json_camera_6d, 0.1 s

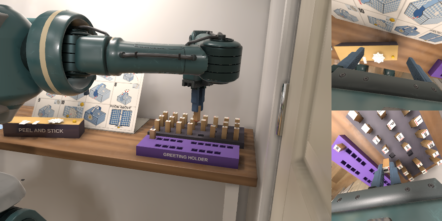R 102 -10 946, -3 96 26, 68 -18 71, 15. L -327 -69 1005, -3 97 25, 97 9 -22, 110. Base. Camera 353, 3 -97 -26
{"right": {"position": [0.102, -0.010, 0.946], "rotation": [-0.733, -0.196, 0.652, 0.680, -0.176, 0.712], "gripper": 0.015}, "left": {"position": [-0.327, -0.069, 1.005], "rotation": [0.235, -0.236, 0.943, 0.972, 0.086, -0.220], "gripper": 0.110}, "base": [0.000, 0.000, 0.000]}

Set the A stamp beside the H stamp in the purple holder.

{"right": {"position": [0.082, -0.008, 0.936], "rotation": [-0.384, -0.258, 0.886, 0.923, -0.076, 0.378], "gripper": 0.000}, "left": {"position": [-0.327, -0.069, 1.005], "rotation": [0.235, -0.237, 0.943, 0.972, 0.086, -0.220], "gripper": 0.110}, "base": [0.000, 0.000, 0.000]}
